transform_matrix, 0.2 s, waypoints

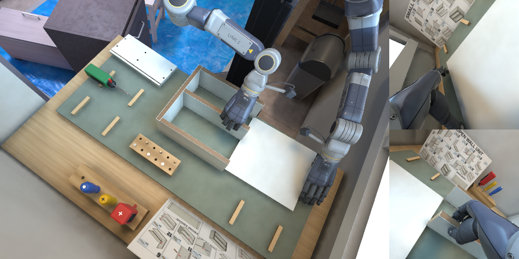R 477 146 133, 0 0 -100, 100 3 0, 10, tips 15 35 124, 21 60 125, 4 60 125, -13 60 122, -28 59 109. L 469 483 33, -1 26 -97, -100 -6 -1, 96, tips 15 36 106, 21 -130 107, 4 -131 109, -13 -131 105, -31 -125 83. Base. Camera 831 146 840, -33 -14 -93, -55 83 7
right matrix: -0.028 1.000 -0.004 0.477 1.000 0.028 0.003 0.146 0.003 -0.004 -1.000 0.133; gripper: 0.010; thumb: 0.015 0.035 0.124; index: 0.021 0.060 0.125; middle: 0.004 0.060 0.125; ring: -0.013 0.060 0.122; little: -0.028 0.059 0.109
left matrix: 0.061 -0.998 -0.008 0.469 -0.964 -0.061 0.260 0.483 -0.260 -0.008 -0.966 0.033; gripper: 0.096; thumb: 0.015 0.036 0.106; index: 0.021 -0.130 0.107; middle: 0.004 -0.131 0.109; ring: -0.013 -0.131 0.105; little: -0.031 -0.125 0.083
base: 0.000 0.000 0.000

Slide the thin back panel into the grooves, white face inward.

right matrix: -0.023 1.000 -0.003 0.477 1.000 0.023 0.000 0.145 0.000 -0.003 -1.000 0.135; gripper: 0.000; thumb: 0.018 0.065 0.110; index: 0.020 0.045 0.119; middle: 0.004 0.052 0.121; ring: -0.012 0.053 0.119; little: -0.028 0.058 0.109
left matrix: 0.052 -0.999 -0.003 0.470 -0.963 -0.051 0.263 0.481 -0.263 -0.010 -0.965 0.033; thumb: 0.015 0.037 0.106; index: 0.022 -0.130 0.107
